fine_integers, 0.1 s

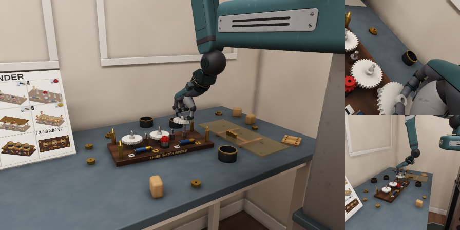R 436 52 101, 0 0 -100, 100 9 0, 5, tips 18 32 106, 18 60 108, 7 45 63. Base. Camera -250 527 385, 81 -50 -31, -53 -85 1
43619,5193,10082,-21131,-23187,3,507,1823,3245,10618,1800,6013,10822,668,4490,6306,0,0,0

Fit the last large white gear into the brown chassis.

45713,3174,9449,-21751,-22649,-44,0,1746,3645,10443,1901,5363,10522,665,4491,6285,1,0,-2
